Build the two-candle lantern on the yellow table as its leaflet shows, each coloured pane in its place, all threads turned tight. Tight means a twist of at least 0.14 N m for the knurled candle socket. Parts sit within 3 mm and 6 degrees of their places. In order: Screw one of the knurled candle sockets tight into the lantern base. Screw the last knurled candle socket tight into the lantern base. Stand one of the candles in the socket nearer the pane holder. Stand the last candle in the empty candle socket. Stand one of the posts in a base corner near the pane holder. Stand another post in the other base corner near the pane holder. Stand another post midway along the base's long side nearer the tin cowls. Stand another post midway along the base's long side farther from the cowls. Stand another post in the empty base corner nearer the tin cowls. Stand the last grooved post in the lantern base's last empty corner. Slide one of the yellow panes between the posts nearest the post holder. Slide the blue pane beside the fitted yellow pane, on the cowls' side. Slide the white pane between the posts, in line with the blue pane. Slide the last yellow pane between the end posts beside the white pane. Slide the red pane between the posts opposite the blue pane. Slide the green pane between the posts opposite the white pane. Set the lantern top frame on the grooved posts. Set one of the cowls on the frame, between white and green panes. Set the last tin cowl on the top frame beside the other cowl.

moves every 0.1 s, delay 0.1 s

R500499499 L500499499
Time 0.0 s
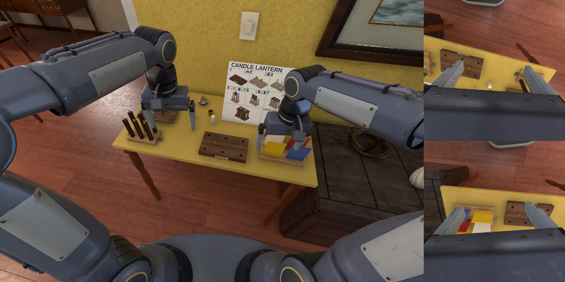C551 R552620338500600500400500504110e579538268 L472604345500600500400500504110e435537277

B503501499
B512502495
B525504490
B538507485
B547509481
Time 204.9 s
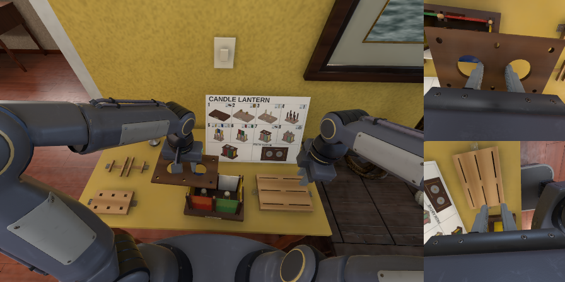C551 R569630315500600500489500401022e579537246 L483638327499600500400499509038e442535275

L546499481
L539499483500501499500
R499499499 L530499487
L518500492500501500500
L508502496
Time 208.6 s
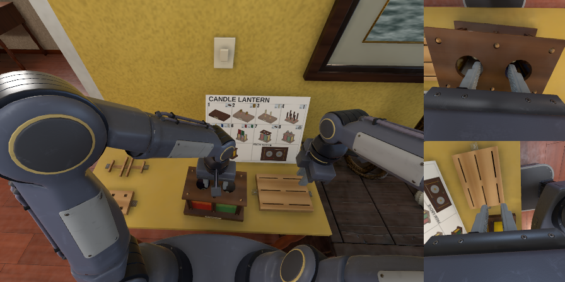C551 R569630315500600500489500401022e579537246 L504648318500600500401500511050e459537282

L497479504
L493479510
L486486522
L480494534
L474499545
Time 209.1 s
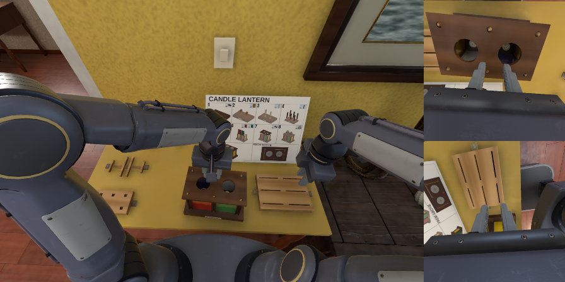C551 R569630315500600500489500401022e579537246 L500639325500600500401500511032e453536280

L470500553
L468500555
L467500557
L467499556
L468500555
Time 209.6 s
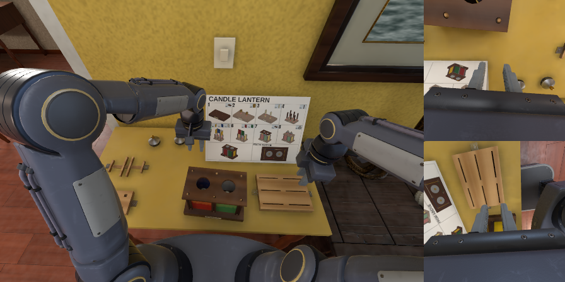C551 R569630315500600500489500401022e579537246 L484639352500600499401500511032e452541292

L468505556
L468514557
L469527554
L470539552
L476546542
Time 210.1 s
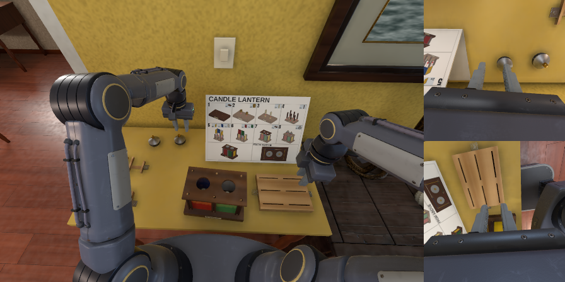C551 R569630315500600500489500401022e579537245 L468647381500600499401500511032e451553311

L481547533
L489538520
L496526509
L500512502
hold
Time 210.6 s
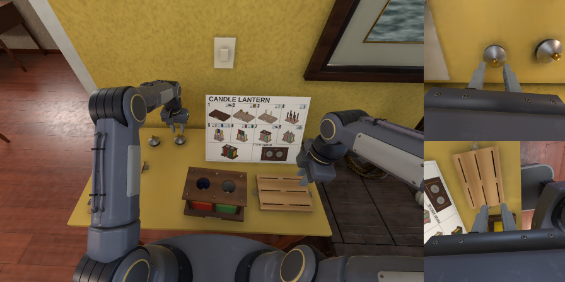C552 R569630315500600500489500401022e579537245 L461666394500600499401500511032e450570325

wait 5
L500499499
hold
hold
L500506499
L499513499
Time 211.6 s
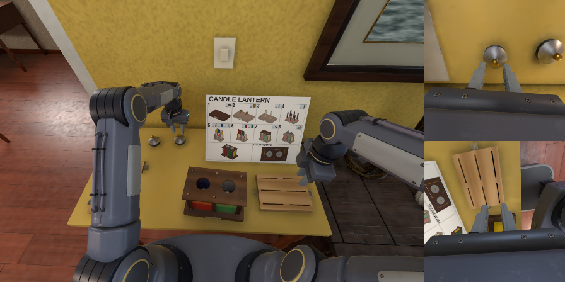C552 R569630315500600500489500401022e579537245 L461667394500600500401500511032e451570326

L499517499
L499516500
L499509500
hold
hold
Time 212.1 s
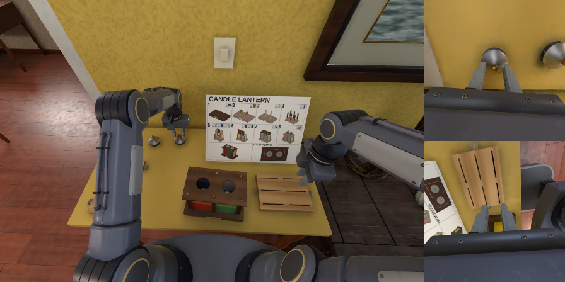C552 R569630315500600500489500401022e579537245 L460674394500600500401500511032e451574328

hold
L500499499500500500468
hold
hold
hold
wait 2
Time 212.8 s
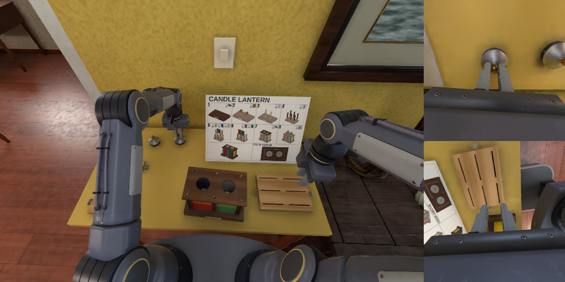C552 R569630315500600500489500401022e579537245 L461674394500600500401500511013e451574328

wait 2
L502493496
L505485492
L510473484
L516462475
L522454466
L527449459
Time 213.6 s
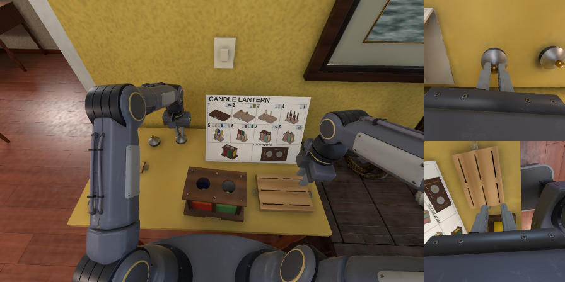C552 R569630315500600500489500401022e579537245 L465664388500600500401500511013e452565322

L530449455
L532448453
L531450453
L531453453
L532459452
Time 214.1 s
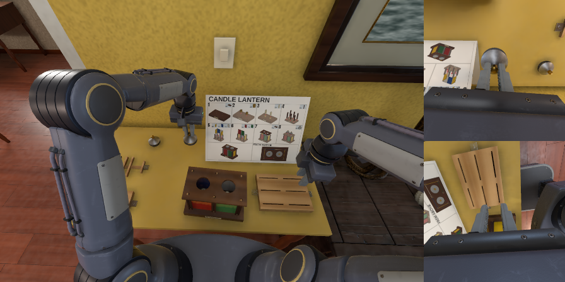C551 R569630315500600500489500401022e579537245 L480638366500600500401500511013e453546301

L532469453
L532481453
L531491453
L531497454
L532499453
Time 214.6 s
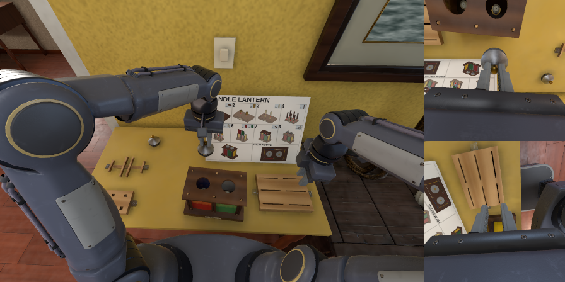C551 R569630315500600500489500401022e579537246 L497624342500600500401500511013e452537285

L530499455
L526499459
L521500466
L517500473e507498490
L510501484
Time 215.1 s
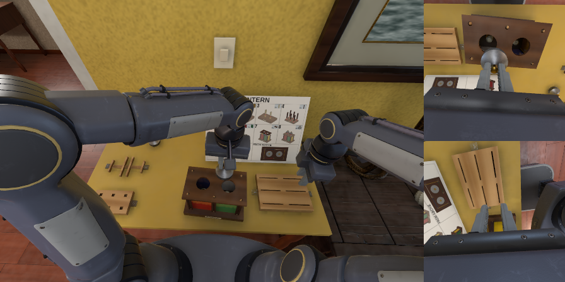C551 R569630315500600500489500401022e579537246 L512624321500600500401500511013e455535277

L505502492
L501505497
L499508498
hold
L499502499
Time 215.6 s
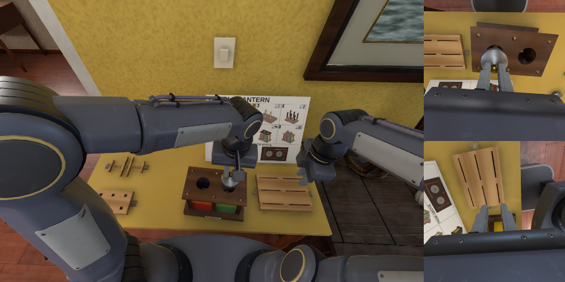C551 R569630315500600500489500401022e579537246 L515627316500600500401500511013e457535276

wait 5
L499499499
hold
hold
L498505499500500496500
L497510500500500493500
L496513500499500491500
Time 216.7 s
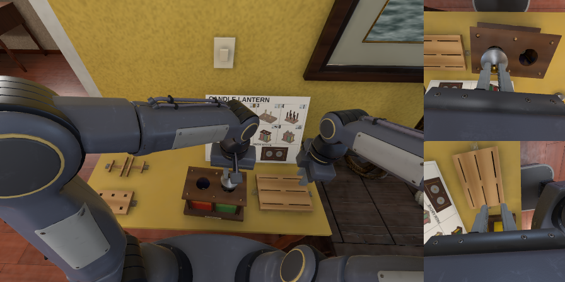C551 R569630315500600500489500401022e579537246 L514629317503600500401503511013e456535276

L497512499499500492500
L498510499500500495500
L499508499
L498505499
L498503500
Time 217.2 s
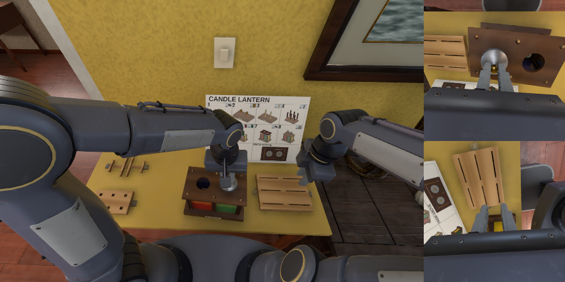C551 R569630315500600500489500401022e579537246 L514635317512599499401512511013e453535277

L499502500500500503500
L501503499501500506500
L503503498501500508500
L503504498501500509500
L502502499501500506500
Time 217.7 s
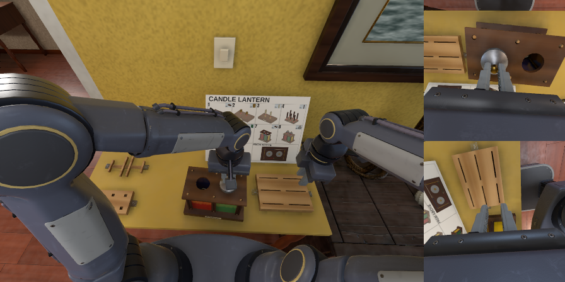C551 R569630315500600500489500401022e579537246 L514636317504600499401504511013e457536278

hold
hold
L499501499500499500519
hold
L499501499501500500500
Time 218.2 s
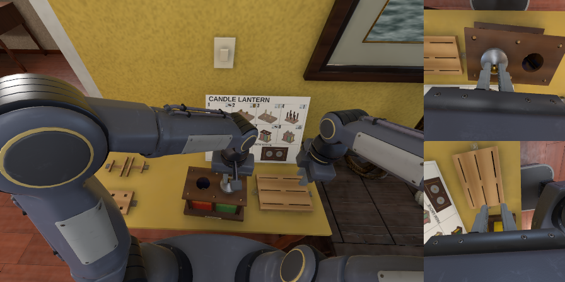C551 R569630315500600500489500401022e579537246 L515637317500600500401500511013e461536279

hold
hold
hold
hold
hold
L499492500
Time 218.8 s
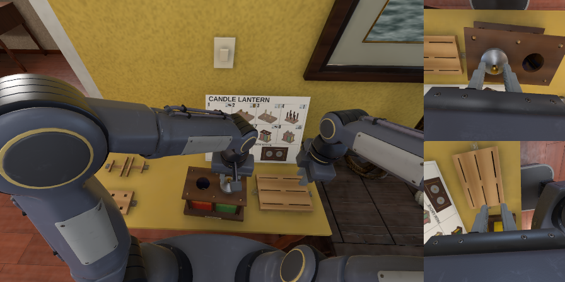C551 R569630315500600500489500401022e579537246 L515637317500600501401500511032e461536279

L496485502499500500500
L488480508
L479480516
L470486525
L463493532
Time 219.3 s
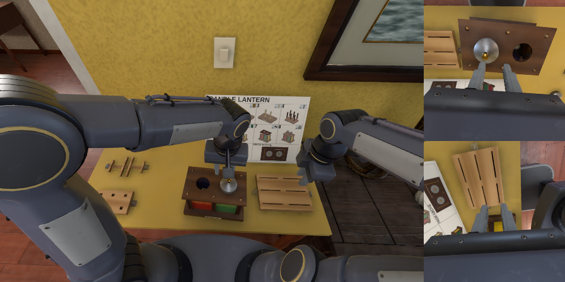C551 R569630315500600500489500401022e579537246 L509629322500600500401500511032e456535278

L457498537
L455499539
L454500539
L453500540
L454500540
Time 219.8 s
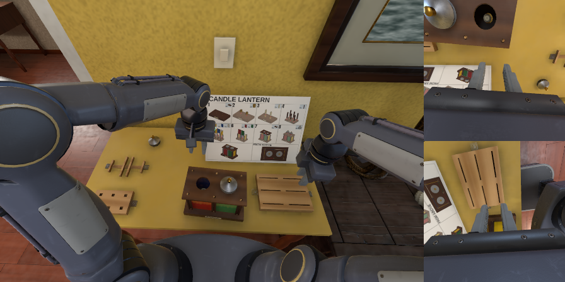C551 R569630315500600500489500401022e579537246 L486629342500600499401500511032e448537282

L455500540501500500500
L453499540
L454500539
L455506539
L454514540
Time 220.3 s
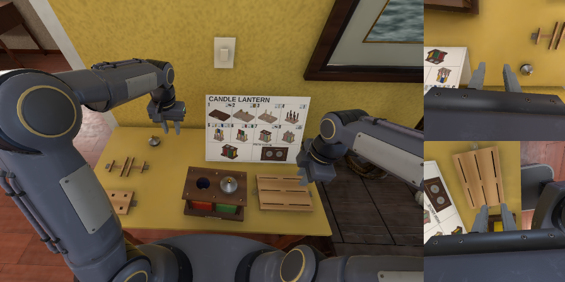C551 R569630315500600500489500401022e579537245 L462629363500600500401500511032e444541291

L454526540
L455538539
L457548537
L460553535
L467552529
